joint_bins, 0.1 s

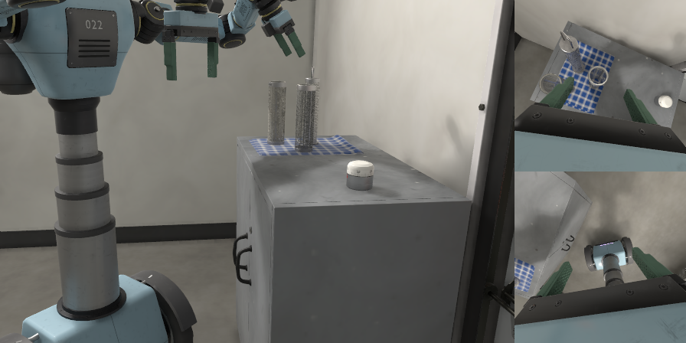R joints 98 11 -84 89 -82 98 -101, 422 14 1063, 0 0 -100, 0 -100 0, 110. L joints 35 84 -12 125 64 -111 82, 363 498 1101, 32 45 -84, 82 -57 0, 91. Torso joints 280. Camera 1120 -702 1130, -57 78 -27, 80 60 2

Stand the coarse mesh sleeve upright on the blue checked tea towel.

128 128 128 128 128 128 128 255 133 128 124 127 128 128 128 212 128
